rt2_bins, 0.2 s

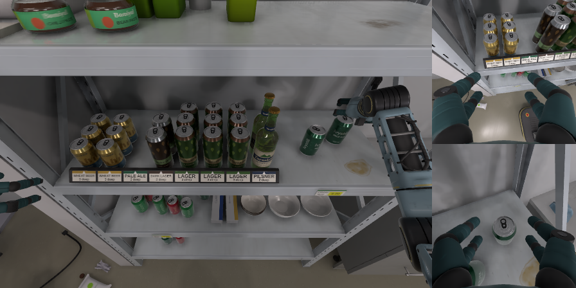R 679 -478 165, 69 -33 -64, -43 -90 0, 77, tips 18 -46 131, 19 46 131, -19 46 131, -19 -47 131. L 351 428 207, 70 -10 -71, -14 -99 0, 76, tips 18 46 131, 19 -46 131, -19 -46 131, -19 46 131. Base. Head 0 45. Camera 134 0 556, 71 0 -71, 0 -100 0

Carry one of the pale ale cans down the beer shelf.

0 137 123 104 131 135 127 79 128 128 128 128 128 128 128 128 128 128 128 128 128 128 128 128 128 128 82 128 128 128 128 128 128 128 128 128 128 128 128 128 128 128 128 128
